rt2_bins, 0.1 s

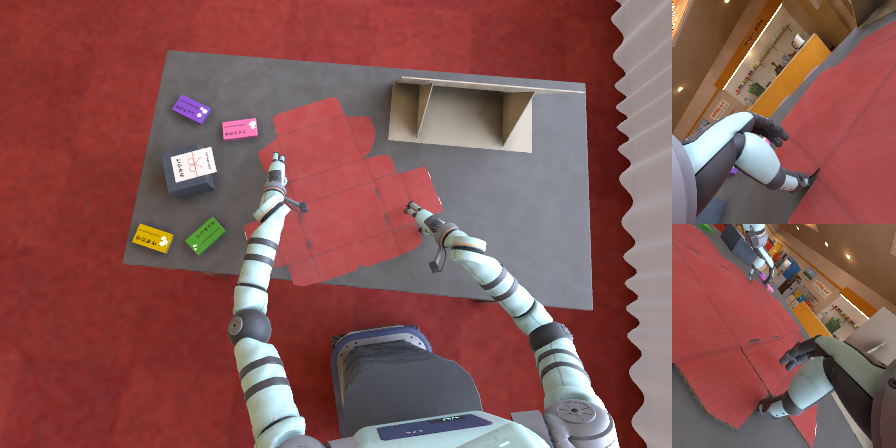R 540 -107 802, 25 14 -96, 84 46 29, 53, tips 13 6 104, 18 72 105, 4 72 105. L 737 243 804, 36 -2 -93, -93 7 -36, 51, tips 13 -8 105, 18 -72 105, 3 -72 105. Base. Camera 328 126 1886, 21 -1 -98, -14 -99 -2

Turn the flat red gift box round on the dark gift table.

0 126 129 128 128 128 128 83 128 129 128 128 128 128 128 128 128 129 127 128 128 128 128 91 128 128 128 128 128 128 128 128 128 128 128 128
